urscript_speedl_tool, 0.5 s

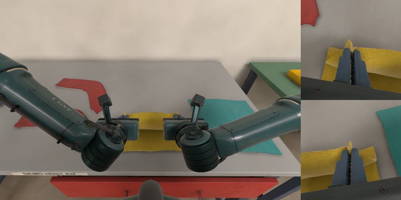R 90 362 320, -1 53 85, 100 1 1, 4. L -86 364 321, 2 54 84, 100 -1 -2, 4. Base. Head 0 41. Camera 635, 0 66 75, 100 0 0

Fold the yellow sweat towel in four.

speedl(in_tool([-0.128, 0.002, -0.016, -0.01, 0.10, -0.02]), a=5) # right
rq_move(255) # right
speedl(in_tool([-0.126, 0.000, -0.016, 0.01, 0.11, -0.01]), a=5) # left
rq_move(255) # left
set_base([0.000, 0.000, 0.000])
set_head([0.00, 0.00])
